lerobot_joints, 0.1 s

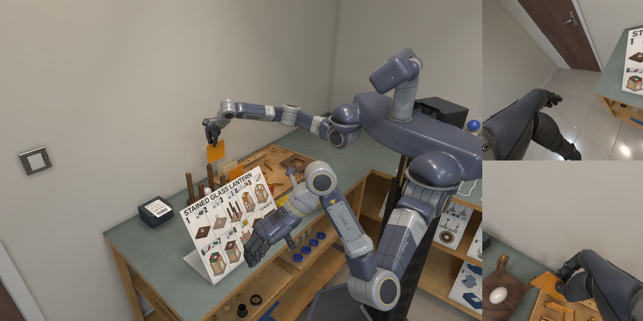R joints 66 89 -73 67 47 -87 62, 542 -573 297, 1 -3 -100, 42 -91 3, 0, tips 15 38 124, 24 52 126, 6 52 125, -10 43 56, -22 41 51. L joints 28 70 -31 98 36 -116 25, 535 209 362, 0 0 -100, -100 0 0, 96, tips 15 12 123, 21 -106 124, 4 -106 125, -13 -107 122, -28 -104 102. Torso joints 574. Base. Camera 733 759 963, -20 -84 -49, -96 26 -4
{"right_j1.pos": 65.6, "right_j2.pos": 89.0, "right_j3.pos": -73.4, "right_j4.pos": 67.3, "right_j5.pos": 47.3, "right_j6.pos": -87.1, "right_j7.pos": 61.6, "right_grip.pos": 0, "right_thumb_x.pos": 15.1, "right_thumb_y.pos": 38.3, "right_thumb_z.pos": 124.3, "right_index_x.pos": 23.8, "right_index_y.pos": 51.5, "right_index_z.pos": 125.6, "right_middle_x.pos": 6.4, "right_middle_y.pos": 52.3, "right_middle_z.pos": 125.3, "right_ring_x.pos": -10.1, "right_ring_y.pos": 42.5, "right_ring_z.pos": 55.8, "right_little_x.pos": -21.8, "right_little_y.pos": 41.3, "right_little_z.pos": 50.9, "left_j1.pos": 27.5, "left_j2.pos": 69.7, "left_j3.pos": -31.3, "left_j4.pos": 97.6, "left_j5.pos": 36.1, "left_j6.pos": -115.9, "left_j7.pos": 24.8, "left_grip.pos": 100, "left_thumb_x.pos": 15.0, "left_thumb_y.pos": 12.0, "left_thumb_z.pos": 123.1, "left_index_x.pos": 21.1, "left_index_y.pos": -105.7, "left_index_z.pos": 124.2, "left_middle_x.pos": 4.0, "left_middle_y.pos": -106.2, "left_middle_z.pos": 125.3, "left_ring_x.pos": -12.5, "left_ring_y.pos": -106.9, "left_ring_z.pos": 121.6, "left_little_x.pos": -28.1, "left_little_y.pos": -104.4, "left_little_z.pos": 102.2, "t1.pos": 573.6, "forward.pos": 0.0, "left.pos": 0.0, "turn_left.pos": 0.0}

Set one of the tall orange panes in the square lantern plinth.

{"right_j1.pos": 54.5, "right_j2.pos": 92.0, "right_j3.pos": -73.6, "right_j4.pos": 54.3, "right_j5.pos": 45.4, "right_j6.pos": -86.5, "right_j7.pos": 63.0, "right_grip.pos": 0, "right_thumb_x.pos": 16.2, "right_thumb_y.pos": 50.3, "right_thumb_z.pos": 119.9, "right_index_x.pos": 22.2, "right_index_y.pos": 44.9, "right_index_z.pos": 123.6, "right_middle_x.pos": 5.7, "right_middle_y.pos": 48.3, "right_middle_z.pos": 122.9, "right_ring_x.pos": -10.6, "right_ring_y.pos": 42.1, "right_ring_z.pos": 56.3, "right_little_x.pos": -21.1, "right_little_y.pos": 40.6, "right_little_z.pos": 51.6, "left_j1.pos": 27.5, "left_j2.pos": 69.7, "left_j3.pos": -31.3, "left_j4.pos": 97.6, "left_j5.pos": 36.1, "left_j6.pos": -115.9, "left_j7.pos": 24.9, "left_grip.pos": 100, "left_thumb_x.pos": 15.0, "left_thumb_y.pos": 12.0, "left_thumb_z.pos": 123.1, "left_index_x.pos": 21.1, "left_index_y.pos": -105.7, "left_index_z.pos": 124.2, "left_middle_x.pos": 4.0, "left_middle_y.pos": -106.2, "left_middle_z.pos": 125.3, "left_ring_x.pos": -12.5, "left_ring_y.pos": -106.9, "left_ring_z.pos": 121.6, "left_little_x.pos": -28.1, "left_little_y.pos": -104.4, "left_little_z.pos": 102.2, "t1.pos": 573.4, "forward.pos": 0.0, "left.pos": -0.1, "turn_left.pos": 0.0}
